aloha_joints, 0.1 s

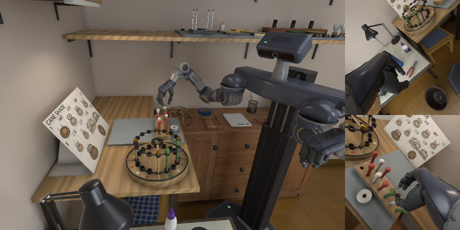R joints 103 73 -47 106 84 -97 -2, 329 -481 165, 0 1 -100, 100 -7 0, 27, tips 15 26 124, 24 68 125, 7 68 126, -10 40 66, -21 39 59. L joints 101 83 -30 121 126 -105 0, 248 299 231, 0 -1 -100, -82 57 0, 7, tips 15 -31 125, 15 -62 125, 6 -44 74, -10 -41 66, -21 -39 59. Torso joints 558. Base. Camera 892 497 639, -48 -76 -44, -85 52 3
[1.766, 1.457, -0.527, 2.118, 2.196, -1.837, -0.006, 0.07, 0.015, -0.031, 0.125, 0.015, -0.062, 0.125, 0.006, -0.044, 0.074, -0.010, -0.041, 0.066, -0.021, -0.039, 0.059, 1.803, 1.279, -0.828, 1.846, 1.474, -1.701, -0.036, 0.29, 0.015, 0.026, 0.124, 0.024, 0.068, 0.125, 0.007, 0.068, 0.126, -0.010, 0.040, 0.066, -0.021, 0.039, 0.059, 0.558, 0.000, 0.000, 0.000]

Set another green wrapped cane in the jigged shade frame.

[1.765, 1.457, -0.527, 2.118, 2.195, -1.837, -0.006, 0.07, 0.015, -0.032, 0.125, 0.015, -0.063, 0.125, 0.006, -0.044, 0.075, -0.010, -0.041, 0.066, -0.021, -0.039, 0.059, 1.820, 1.258, -0.782, 1.735, 1.442, -1.736, -0.174, 0.28, 0.015, 0.026, 0.124, 0.024, 0.068, 0.125, 0.007, 0.068, 0.126, -0.010, 0.041, 0.066, -0.021, 0.039, 0.060, 0.558, 0.000, 0.000, 0.000]
